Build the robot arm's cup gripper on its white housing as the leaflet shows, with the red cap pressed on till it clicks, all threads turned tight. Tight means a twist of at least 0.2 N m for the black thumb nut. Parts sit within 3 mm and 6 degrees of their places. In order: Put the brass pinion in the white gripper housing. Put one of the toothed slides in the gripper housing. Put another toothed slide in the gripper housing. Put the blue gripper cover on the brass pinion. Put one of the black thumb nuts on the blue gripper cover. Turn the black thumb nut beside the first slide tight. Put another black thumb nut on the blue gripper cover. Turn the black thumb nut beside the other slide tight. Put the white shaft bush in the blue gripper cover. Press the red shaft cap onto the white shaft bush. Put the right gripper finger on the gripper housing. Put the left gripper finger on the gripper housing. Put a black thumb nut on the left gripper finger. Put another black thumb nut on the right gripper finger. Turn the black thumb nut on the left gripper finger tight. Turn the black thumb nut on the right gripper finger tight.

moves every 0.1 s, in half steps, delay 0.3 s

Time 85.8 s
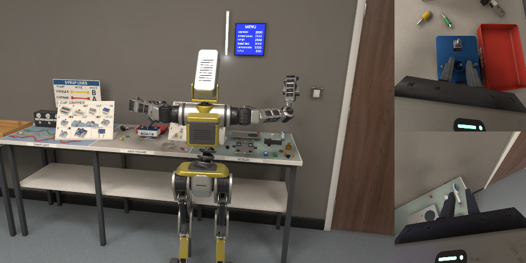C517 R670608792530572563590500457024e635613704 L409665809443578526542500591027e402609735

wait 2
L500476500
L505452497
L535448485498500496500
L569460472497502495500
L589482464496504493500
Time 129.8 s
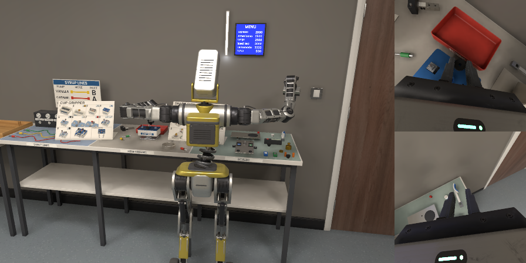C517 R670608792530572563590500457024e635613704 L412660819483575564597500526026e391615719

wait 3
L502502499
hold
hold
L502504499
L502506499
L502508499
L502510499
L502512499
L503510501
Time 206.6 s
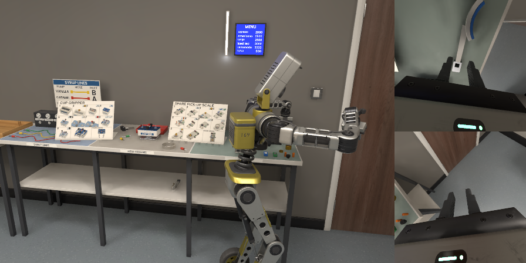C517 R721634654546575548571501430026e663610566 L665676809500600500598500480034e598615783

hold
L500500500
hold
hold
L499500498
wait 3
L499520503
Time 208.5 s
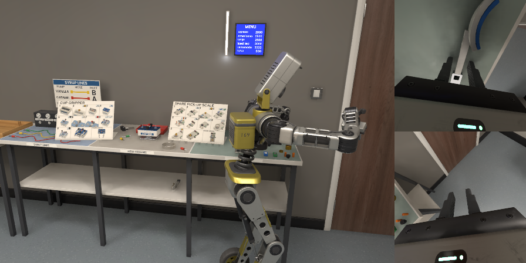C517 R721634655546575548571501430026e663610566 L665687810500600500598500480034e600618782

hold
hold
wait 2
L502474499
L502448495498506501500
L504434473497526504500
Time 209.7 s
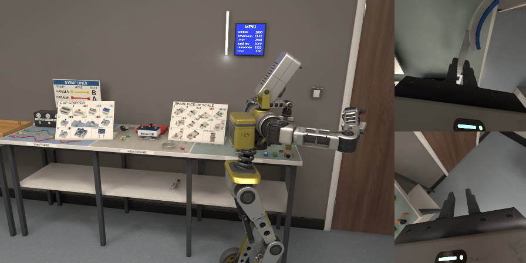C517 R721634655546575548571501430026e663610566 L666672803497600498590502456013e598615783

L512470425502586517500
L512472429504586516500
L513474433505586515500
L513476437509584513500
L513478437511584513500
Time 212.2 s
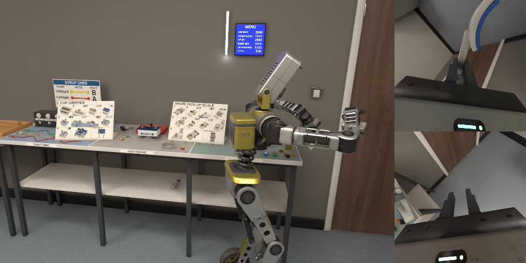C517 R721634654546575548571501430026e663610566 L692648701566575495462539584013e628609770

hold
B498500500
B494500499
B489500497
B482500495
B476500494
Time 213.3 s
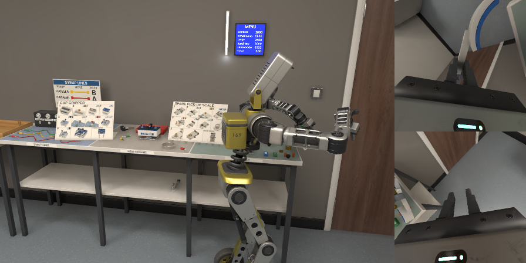C517 R708634650547575547570501428026e651610564 L681648698566575494463540584013e620609769

B446500486
B442500485
B439501484
B435501483
B432501483
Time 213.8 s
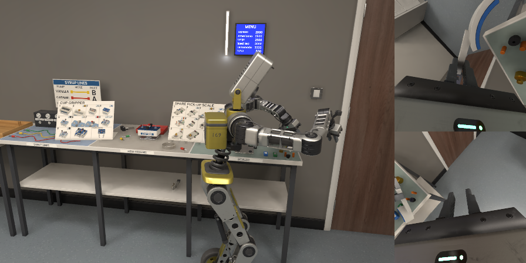C517 R682634642550575544566501425026e622610558 L657648691566575490468540586013e600609765

B430501482
B429502481
B428502481
B427501481
B426501481
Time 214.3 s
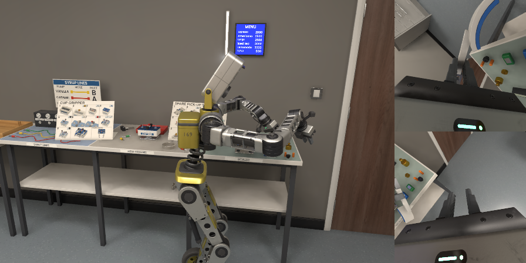C517 R644634633552575541561501421026e580610554 L623648683565575486473540588013e572609761

B426501481
B427501481
B428501481
B430501482
B432501482
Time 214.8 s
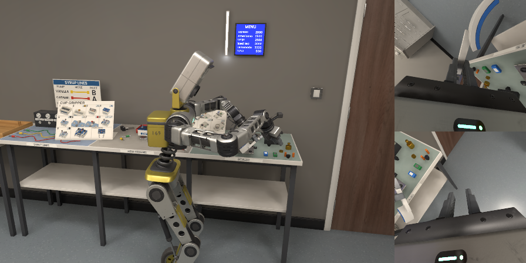C517 R603634626555575537555501417026e533610552 L585648678564575481480540590013e540609759

B435501483
B438501484
B441501485
B445501486
B449501487
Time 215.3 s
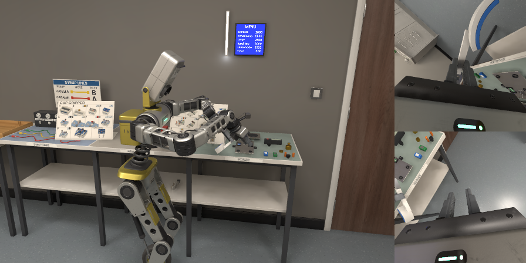C517 R564634622558575533549501413026e489610552 L550648675562575477486540591013e510609759

B454501488
B459500489
B465500490
B470500492
B475500494
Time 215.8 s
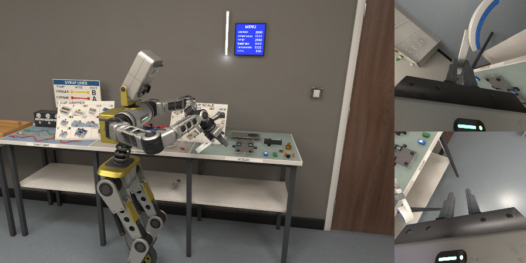C517 R535634621559575530545500411026e455610556 L523648675561575474490540591013e486609761

B481500495
B487500497
B493500498
B494500499
B484500500
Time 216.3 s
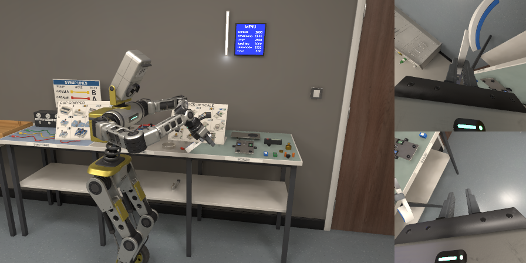C517 R520634621560575529543500410026e437610558 L509648675561575472493540592013e474609762

B470500500
B463500500
B469500500
B484500500
B497500504
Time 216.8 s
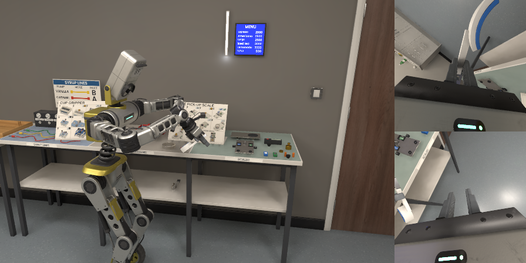C517 R511634623560575529543501410026e429610560 L501648677560575472493540592013e467609764

B502500513
B502500524
R499498503 L499498503 B501500535
L499498503 B500500544
R502500504 B499500553
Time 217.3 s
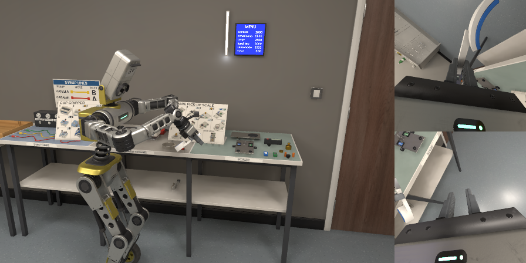C517 R507634628559575530545501411026e422610563 L495648682561575474491539591013e457609767

B499500561
B500500567
L501500502 B500500572
B500500576
R498500501 B500500579
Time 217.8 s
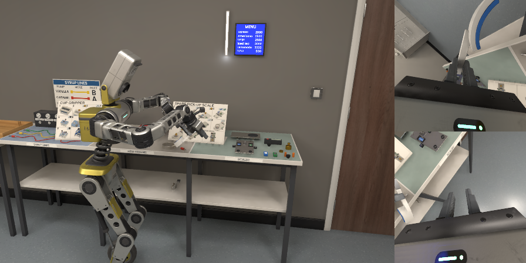C517 R512634655552575541561501421026e441610574 L490648705565575486473540588013e439609781

L498500501 B500500580
B500500580
B500500578
B500500575
B500500570
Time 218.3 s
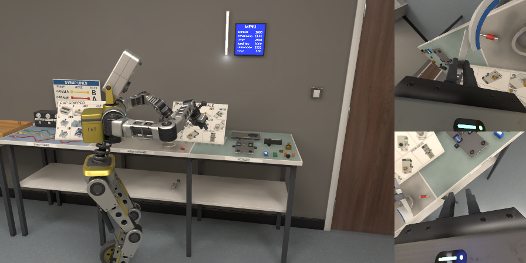C517 R511634697538575554581501442026e466610598 L476648739566575505449540576013e405609796

B500500564
B500500557
B500500550
L502498499 B500500541
R501500497 B500500531
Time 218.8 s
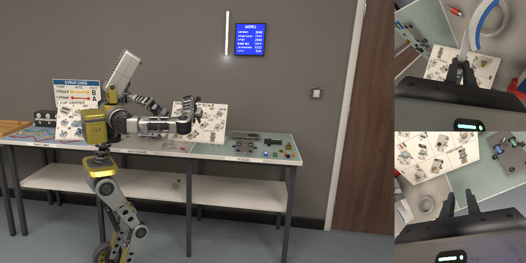C517 R500634733523575562594501465026e483610626 L455648764563575522431540560013e370609800

B500500520
L501500497 B500500510
R501500497
L501500497
hold
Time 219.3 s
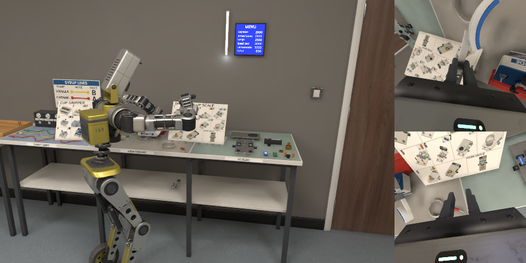C517 R492634748515575565597500477026e489610642 L443648773559575530424540551013e353609799

hold
L486504521496496509500
L472508538492492520500
L468508543488488524500
L471508537488488524500
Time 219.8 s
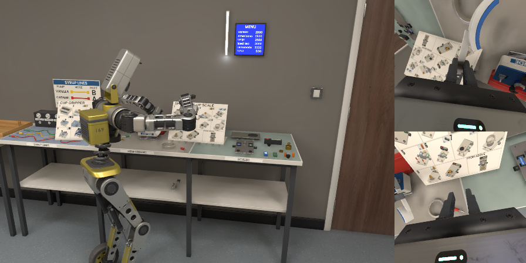C517 R492634748515575565597501477026e489610642 L443648773559575530423539551013e352609799

L474508533488488524500
L475506530486488525500
L474506529486490525500
L476506528485490523500
L476506528484488521500
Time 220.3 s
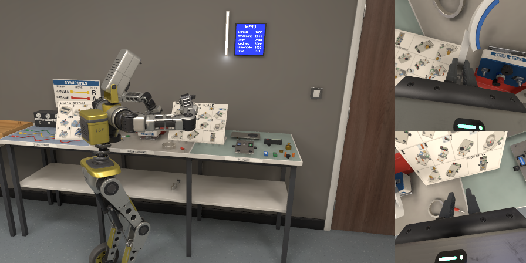C517 R492634748515575565597501477026e489610642 L435651783537589525411526538013e349607799

L475504526484488521500
L474506529482488522500
L475508530482490522500
L475516530483490520500
L476522528486490516500
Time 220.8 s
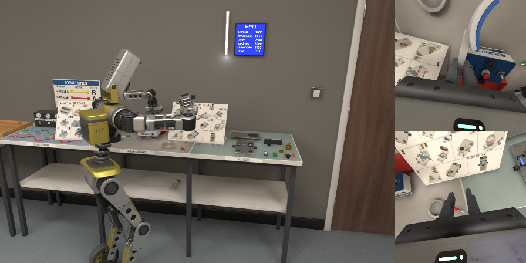C517 R492634748515575565597501477026e489610642 L428652791515598513404512526013e349606799

L482528518490492512500
L493528508
L500516500499500503500
L500504500
L500500500
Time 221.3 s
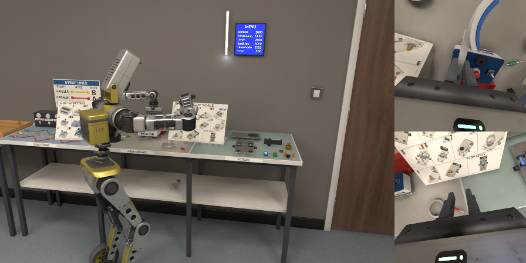C517 R492634748515575565597501477026e489610642 L422658797500600500401500517013e350608799

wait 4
L501498502
hold
hold
hold
L499510498
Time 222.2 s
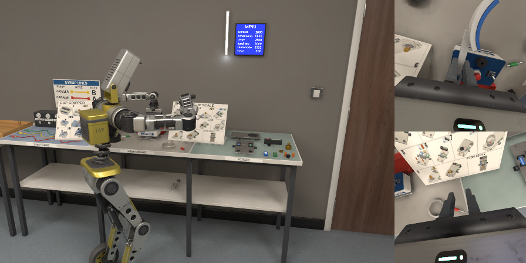C517 R492634748515575565597501477026e489610642 L422659798500600500401500517013e351609799

L496522497497500499500
L497522499
L498514501
L500510500
L499508498
L500508500
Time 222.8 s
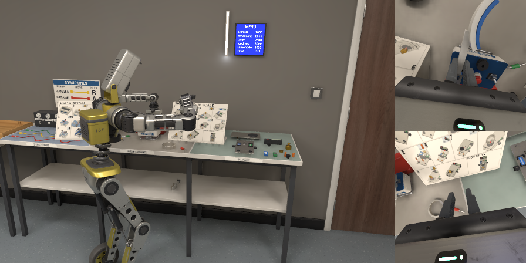C517 R492634748515575565597501477026e489610642 L422663797500600499401500517013e350610799

L500508500
hold
L500506500500500500500
hold
hold
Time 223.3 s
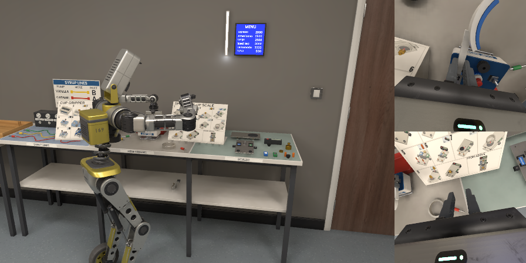C517 R492634748515575565597501477026e489610642 L422665797500600499401500517013e350611799

L500502500
L500506500
L500506500e501494502
L500504500
hold
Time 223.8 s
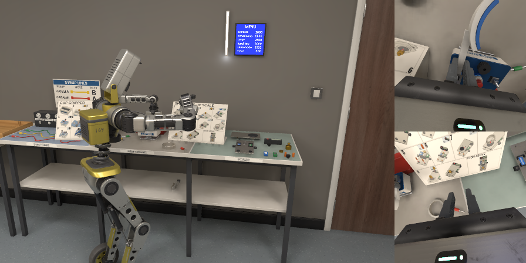C517 R492634748515575565597501477026e489610642 L422666797500600499401500517013e350611799

hold
L501502502500500500513
hold
hold
hold
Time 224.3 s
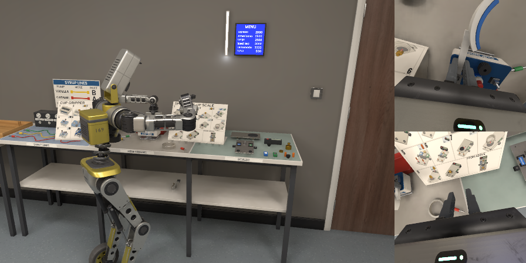C517 R492634748515575565597501477026e489610642 L422666797500600500401500517013e350610799

hold
hold
L500474500
L499448503498494501500
L492436524491474500500
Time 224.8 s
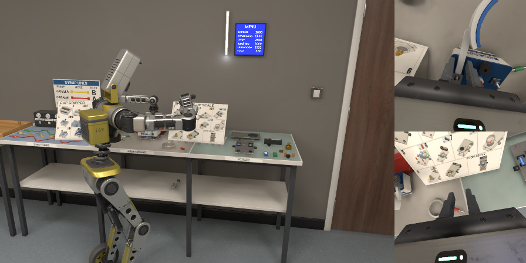C517 R492634748515575565597501477026e489610642 L422667797500600500401500517026e350610799

L488442548485452501500
L484456562482438500500
L486470561483436497500
L488482560484436495500
L489488559484436495500
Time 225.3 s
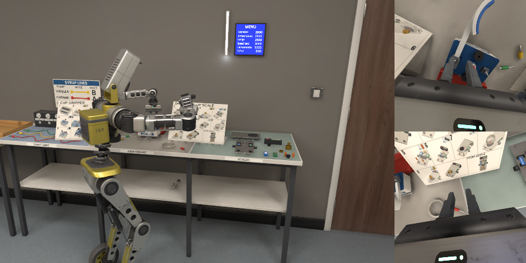C517 R492634748515575565597501477026e489610642 L420654804501600492400500492026e349607799

L489494559485434492500
L490498556486434489500
L490502556487436488500
L492504560489436487500
L493508562492436484500
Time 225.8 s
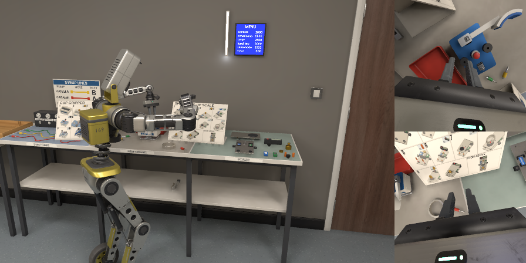C517 R492634748515575565597501477026e489610642 L417650820516597481423500436026e345607799

L492510564494436483500e466504495
L490510570496436482500e469502496
L488514575498438483500
L485518581499442485500
L485520577500450487500
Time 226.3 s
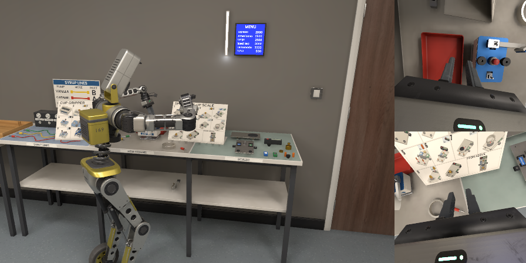C517 R492634748515575565597501477026e489610642 L414651837539592489473500404026e337609798

L490512547500470491500
L496504515
L501498502502500499500
L500500500
B501500499
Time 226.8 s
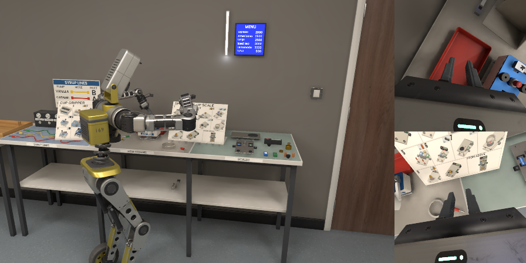C517 R492634748515575565597501477026e489610642 L411655854550586507515499401026e333611798

B508500489
B521499472
L508502498 B533499455
R508504498 B541498445
B541498445
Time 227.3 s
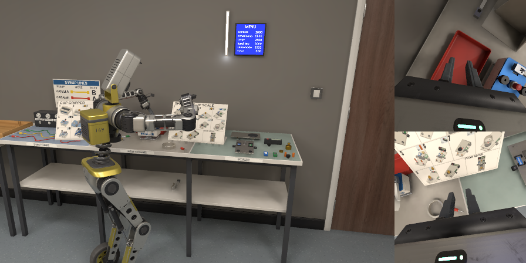C517 R494634746516575565597500475026e489610642 L415655854550586506512500401026e335611799

B534498454
B522499470
R496498502
R495498503 L492498502
hold
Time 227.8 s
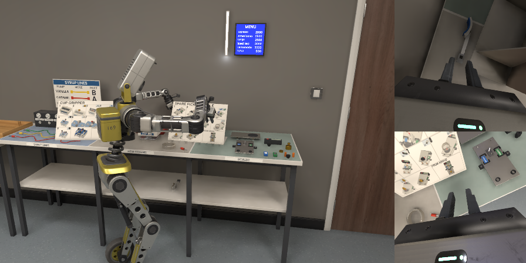C517 R524634732527575560591501458026e498610631 L466656853550587497494500400026e376611813

hold
L504500500
hold
hold
hold
